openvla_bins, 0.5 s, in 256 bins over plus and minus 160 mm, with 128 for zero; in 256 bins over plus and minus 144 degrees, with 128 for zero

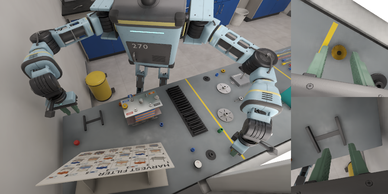R -361 72 658, 4 57 82, -96 23 -12, 33. L 443 262 646, 14 68 72, -81 49 -31, 42. Base. Camera 726, -4 -57 -82

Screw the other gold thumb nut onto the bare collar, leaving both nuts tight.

128 128 128 128 128 128 76 129 135 138 128 128 128 97 128 128 128
